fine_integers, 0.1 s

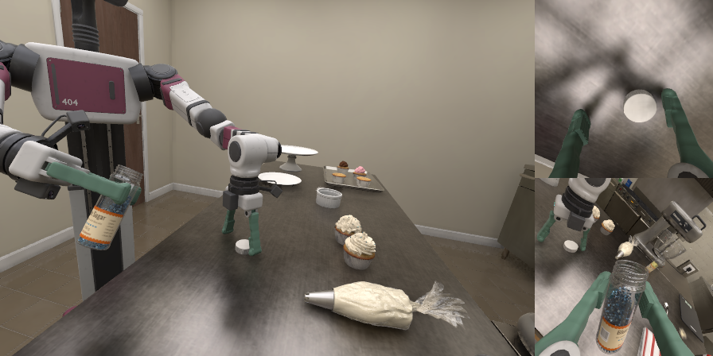R 640 54 177, 46 83 -32, 86 -32 40, 36. L 580 289 18, 1 0 -100, 99 15 1, 99. Camera 1045 44 318, -81 53 -27, 52 85 10
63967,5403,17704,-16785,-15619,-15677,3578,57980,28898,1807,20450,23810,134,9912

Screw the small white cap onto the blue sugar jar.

63943,5397,17751,-16767,-15637,-15665,2977,57874,28875,1797,20467,23821,119,6000
